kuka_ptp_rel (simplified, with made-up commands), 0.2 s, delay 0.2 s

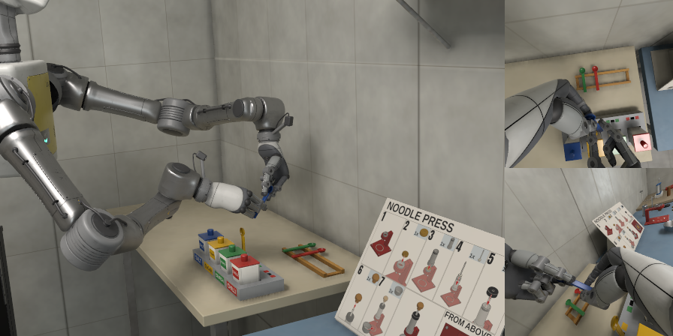R joints 31 34 -60 109 -19 -73 148, 671 -90 162, 65 54 -53, 64 -77 0, 2, tips 16 37 134, 17 62 135, 7 49 67, -11 46 60. L joints 68 18 -52 69 75 -88 103, 696 -64 189, -45 -63 -63, -51 -40 76, 0, tips 17 -41 134, 19 -58 136, 7 -47 69, -11 -45 61. Torso joints 794. Base. Camera 543 -1687 612, 7 98 -21, 99 -8 -6

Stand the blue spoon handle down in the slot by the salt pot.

R: PTP_REL {A1 -2.18, A2 1.79, A3 0.41, A4 2.74, A5 -0.89, A6 -0.10, A7 -0.12}
R: GRIP(6.1)
R: SET_thumb({thumb_x -1.1, thumb_y -2.7, thumb_z 0.0})
R: SET_index({index_x -1.3, index_y 3.3, index_z 0.1})
L: PTP_REL {A1 0.14, A2 1.27, A3 -0.65, A4 2.22, A5 -1.43, A6 -0.37, A7 -0.08}
L: GRIP(0.2)
